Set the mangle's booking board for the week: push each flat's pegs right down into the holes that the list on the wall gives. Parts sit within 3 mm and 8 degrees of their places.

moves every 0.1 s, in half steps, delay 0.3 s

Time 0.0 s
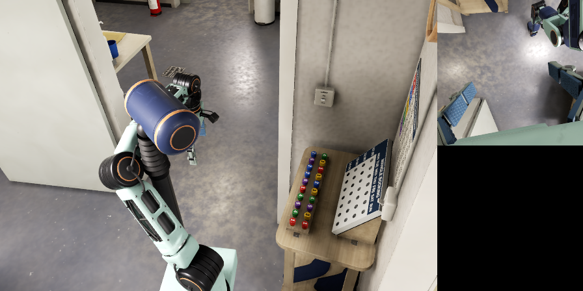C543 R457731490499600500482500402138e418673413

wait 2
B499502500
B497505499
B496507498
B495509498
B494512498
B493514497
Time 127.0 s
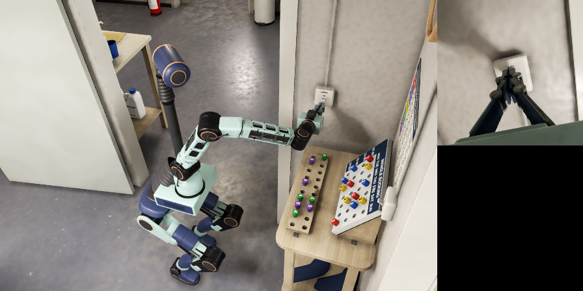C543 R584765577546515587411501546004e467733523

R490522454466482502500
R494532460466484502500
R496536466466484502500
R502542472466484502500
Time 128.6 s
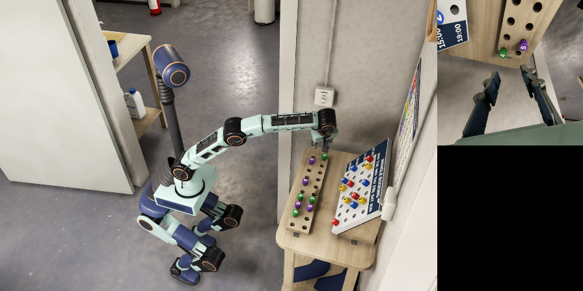C543 R583797552507590543402514487045e490748529

R516552514466484502500
R518546528466484500500
R522536540468486500500
R522526548478490500500
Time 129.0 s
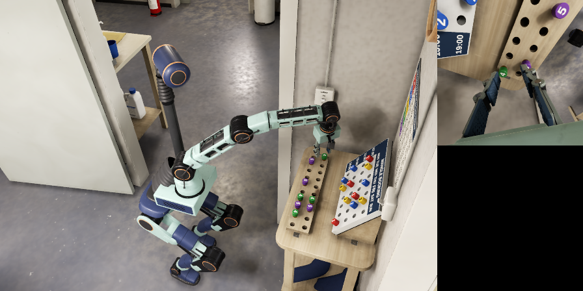C543 R586809552501598520404507472045e497753538

R520520546490496500500
R512510528
R504504510500500500500
hold
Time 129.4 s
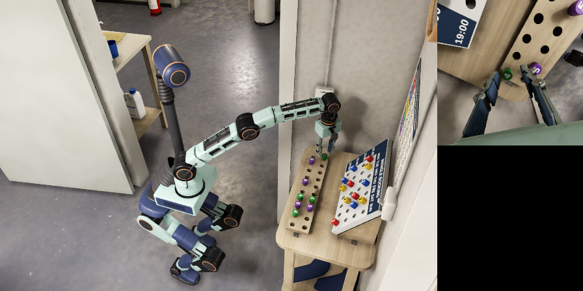C543 R590816561500600500407500462045e503760550

R500500500
R500502500
R498518500
R498534502
R500534502
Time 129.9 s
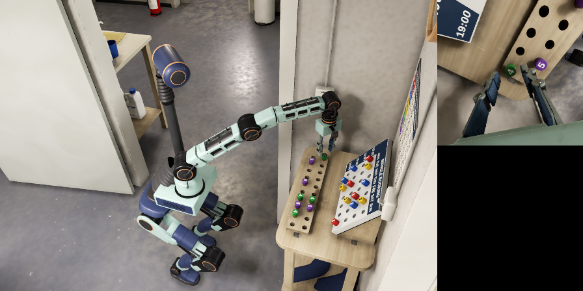C543 R591817563500600500408500462045e505763552

R500526500
R500514500
hold
hold
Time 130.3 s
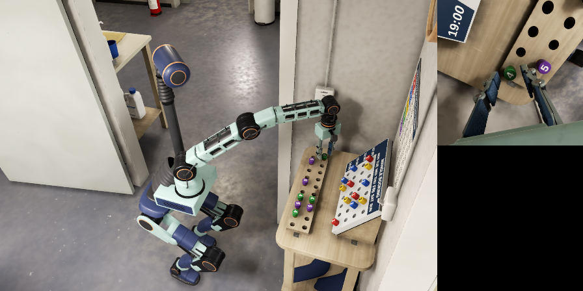C543 R591823563500600500408500462045e504761552

hold
R500500500500500500460
R500500500500500500460
R500500500500500500460
R500500500500500500466
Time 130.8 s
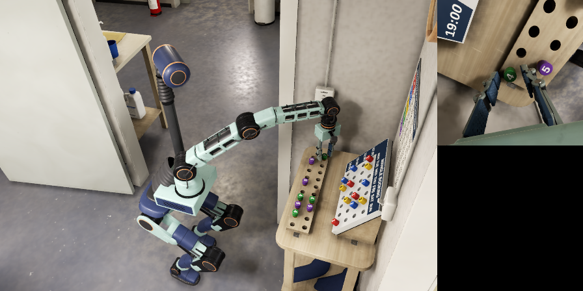C543 R591824563500600500407500462045e503761552

hold
hold
R500486500
R498460500498500498500
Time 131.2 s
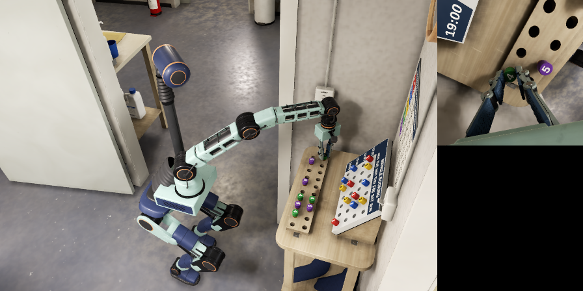C543 R591824563500600500407500462024e503761552

R496442500494500490500
R492442498490500476500
R492450490486500468500
R494460476486500466500
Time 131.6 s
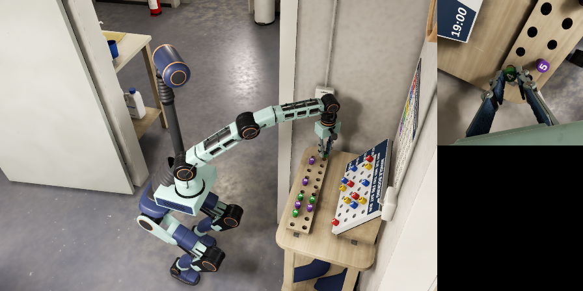C543 R591819563502600499407501462024e503761552

R500476464486500466500
R502486456486500466500
R504494454486500468500
R504500454486500468500
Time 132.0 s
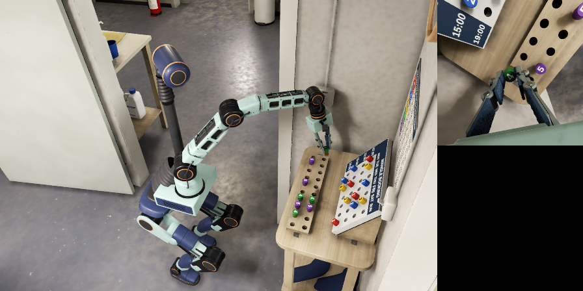C543 R590809559525596489410519461024e487743553

R506504454486500466500
R508508454486502466500
R512512454486502466500
R516516458486500466500
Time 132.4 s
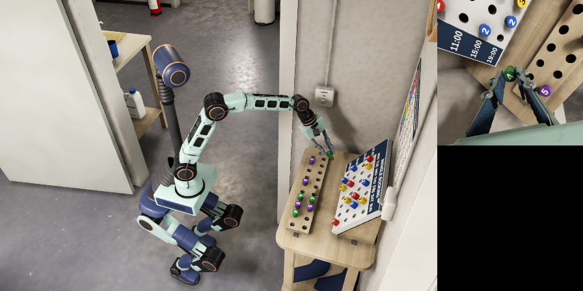C543 R590808549548585480417536458024e472732552

R520522464486500468500
R526528474488500474500e514512542
R522526486492500482500e518514540
Re510508524
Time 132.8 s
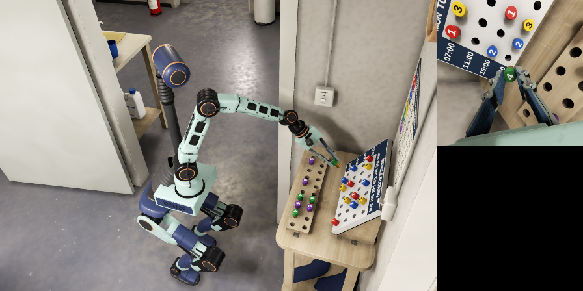C543 R593811539568568471428552453024e465729555

hold
hold
hold
R510508492
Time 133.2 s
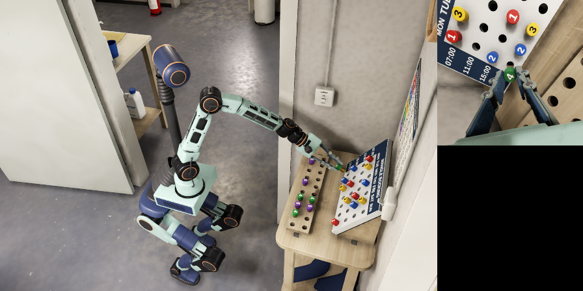C543 R596815536575558468435557451024e467731562

R520516486
R524520486
R522516490498500498500
R522516492
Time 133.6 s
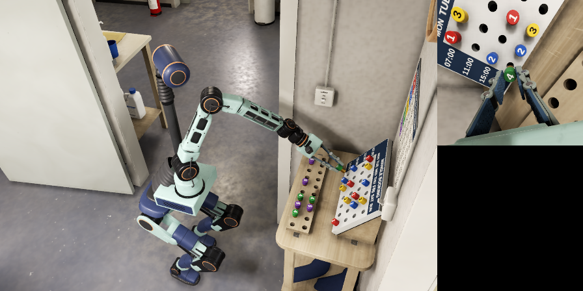C543 R598816535575559468434557451024e468731562

R526516490
R534524484
R530522480
R520514488500500500500
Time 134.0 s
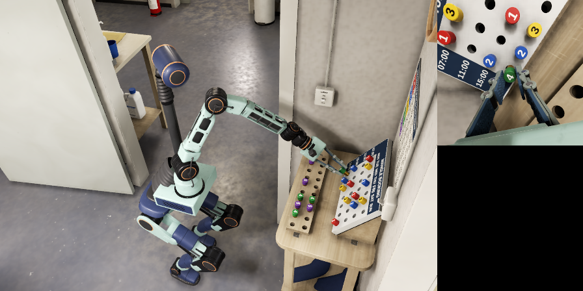C543 R601819534575558468434557450025e473734564

R512508490
R504504494
R498498498
R496498498
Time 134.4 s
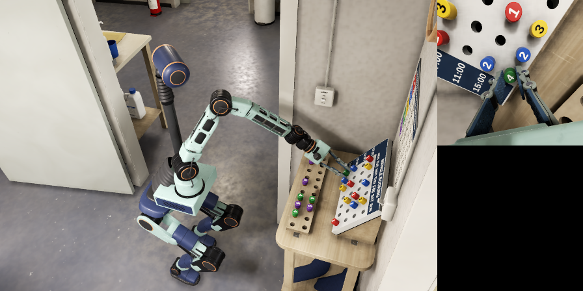C543 R605822532575558468435557450024e478737564

hold
hold
R498498498500502500521
hold
R498498498498500500500
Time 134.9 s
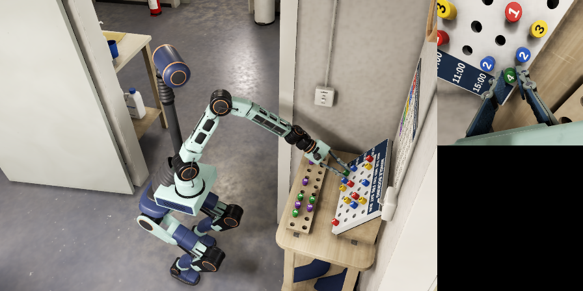C543 R605822532575558469435557450024e477737564

hold
hold
hold
R488492504502500502500
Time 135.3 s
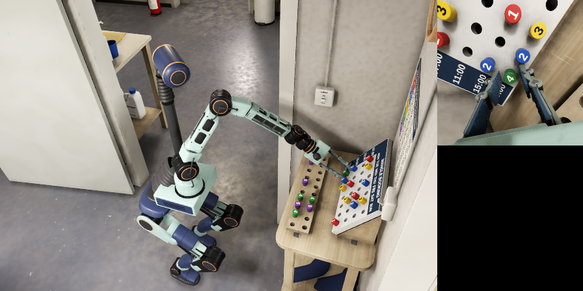C543 R605822532575558468435557450044e477737564

R470476510504500506500
R454462504506502514500
R446464488510500524500
R444472472512500532500
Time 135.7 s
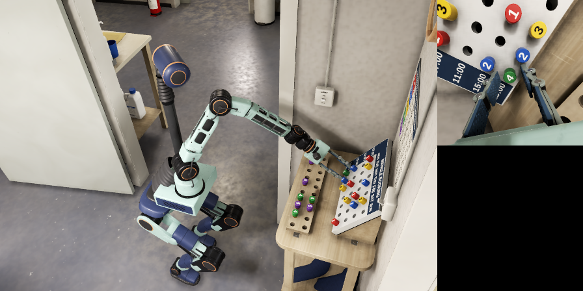C543 R604822532575558468434557450045e476736563

R446478462514500534500
R448486456514498534500
R448490448514498534500
R450490446514500536500
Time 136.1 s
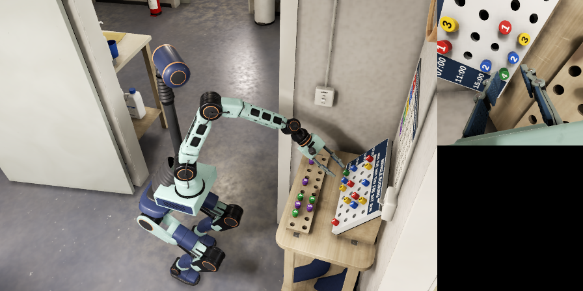C543 R593814530564571472426549455045e467730549

R450490444516500536500
R450494444516500534500
R450494446514500534500
R452498446514500534500
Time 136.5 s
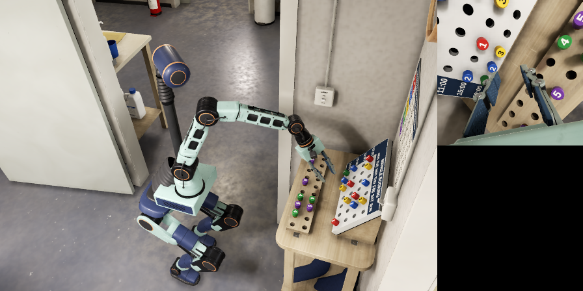C543 R582811520544588480415533458045e465729540

R452506444514500534500
R460520450512500532500
R474536468510502528500
R488538482506502518500
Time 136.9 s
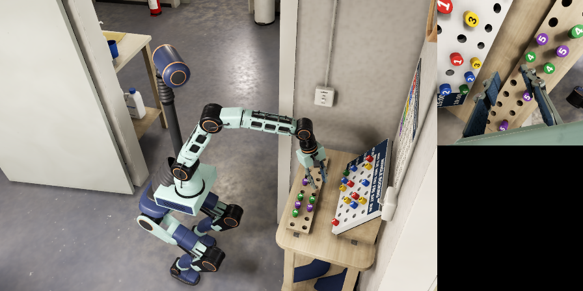C543 R571810509521598491409516461045e470733532

R496522492502500508500
R498504498
hold
hold
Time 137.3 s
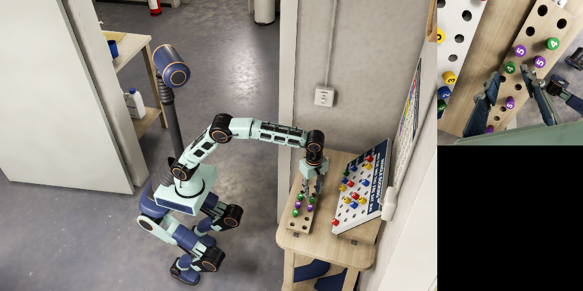C543 R565816501501600499407501462045e479740525

R502520500
R504540500
R504542500
R502528500
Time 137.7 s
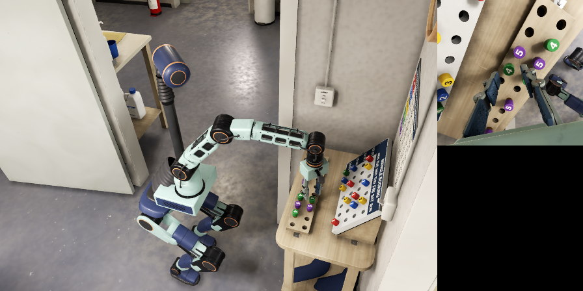C543 R565817501500600499408500462045e479740525

R500514500
hold
hold
R500498500500500500460
